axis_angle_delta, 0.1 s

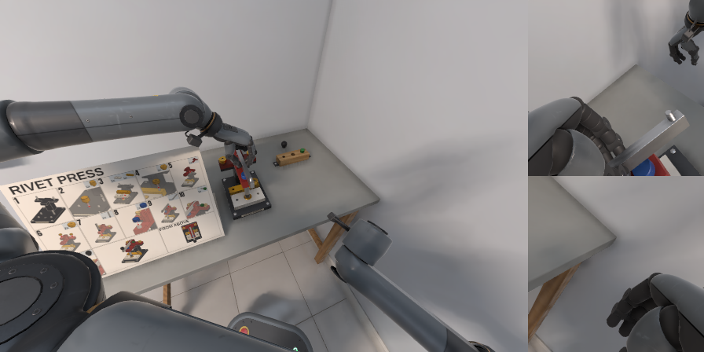R 428 -219 779, 3 0 -100, 70 -72 2, 34, tips 17 22 123, 26 72 125, 6 72 124, -13 40 67. L 508 181 968, -1 -5 -100, -53 85 -4, 6, tips 18 -37 121, 25 -60 124, 6 -59 123, -14 -43 57. Base. Head 14 46. Camera 129 19 1334, 67 17 -72, 24 -97 0

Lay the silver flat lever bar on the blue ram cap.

right position: 0.0 0.0 0.0; gripper: 3.4; thumb: 0.0 0.0 0.0; index: 0.0 0.0 0.0; middle: 0.0 0.0 0.0; ring: 0.0 0.0 0.0
left position: 0.0 0.0 -0.7; rotation: -0.49 -0.68 0.55 0.7; gripper: 0.0; thumb: 0.4 -2.8 -1.4; index: -0.2 1.9 -0.8; middle: 0.0 1.3 -0.6; ring: 0.0 0.0 0.0
base: 0.0 0.0 0.0
